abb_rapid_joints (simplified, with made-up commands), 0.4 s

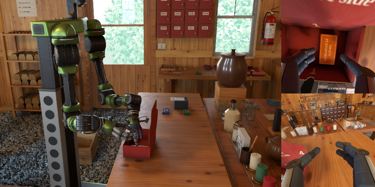R joints 55 -6 120 80 -103 34, 477 -416 1050, 95 2 -31, 2 -100 -1, 40, tips 0 -29 145, 12 28 147, -12 28 146. L joints -44 16 93 22 -73 132, 462 -181 896, 17 0 -99, 2 -100 0, 65, tips 0 41 145, 12 -40 147, -12 -42 147. Torso joints 654. Base. Camera 772 -1632 1650, -19 93 -30, 98 19 -1
T_ROB_R: MoveAbsJ [55.5,-6.3,119.7,80.4,-102.5,33.7], v10, fine, tool0;
T_ROB_R: g_MoveTo 39.9;
T_ROB_R: Set_thumb [0.0,-29.2,145.4];
T_ROB_R: Set_index [11.5,27.7,146.7];
T_ROB_R: Set_middle [-11.5,28.0,146.4];
T_ROB_L: MoveAbsJ [-44.1,15.6,92.6,22.2,-73.3,131.8], v10, fine, tool0;
T_ROB_L: g_MoveTo 64.9;
T_ROB_L: Set_thumb [0.0,41.0,145.2];
T_ROB_L: Set_index [11.5,-40.2,146.5];
T_ROB_L: Set_middle [-11.5,-41.8,146.6];
Set_torso [654.1];
Set_base [0.0,0.0,0.0];

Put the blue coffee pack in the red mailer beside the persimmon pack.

T_ROB_R: MoveAbsJ [55.4,-6.3,119.8,80.4,-102.5,33.8], v10, fine, tool0;
T_ROB_R: g_MoveTo 40.1;
T_ROB_R: Set_index [11.5,27.9,146.8];
T_ROB_R: Set_middle [-11.5,27.8,146.5];
T_ROB_L: MoveAbsJ [-39.2,9.7,110.7,19.7,-84.0,138.2], v200, fine, tool0;
T_ROB_L: g_MoveTo 75.0;
T_ROB_L: Set_thumb [0.0,46.2,145.2];
T_ROB_L: Set_index [11.5,-45.7,146.5];
T_ROB_L: Set_middle [-11.5,-45.3,146.5];
Set_base [-0.1,0.2,0.0];
